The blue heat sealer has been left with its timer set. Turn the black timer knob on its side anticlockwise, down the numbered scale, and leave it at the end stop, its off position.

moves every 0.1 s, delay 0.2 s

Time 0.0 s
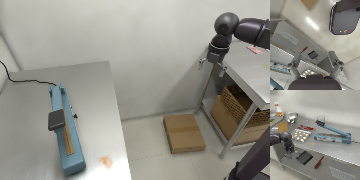C543 R573615397500600500584500445070e593566382

hold
R496500505503501501500
R490499513506503502500
R481498524511505505500
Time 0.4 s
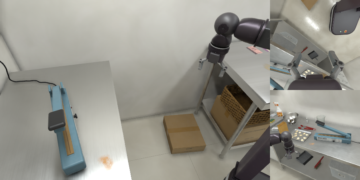C543 R573615397500600500584500445070e593566382

R472496535517507508500
R465492543522508510500
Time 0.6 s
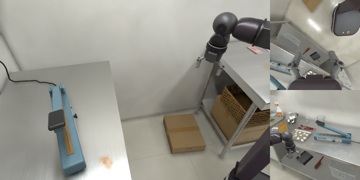C543 R570615401498600506582505443070e592566383

R458487548524507513500
R453481549525506515500
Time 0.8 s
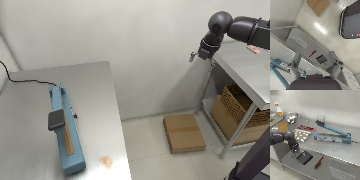C543 R565614407493598516579515441070e589566384

R451476547526505517500
R449471542525502518500
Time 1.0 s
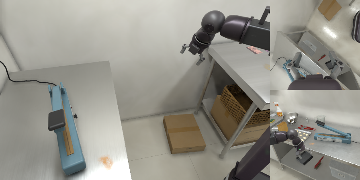C543 R556612417486593533574532441070e584566386

R448467537524499519500
R446463531522497520500
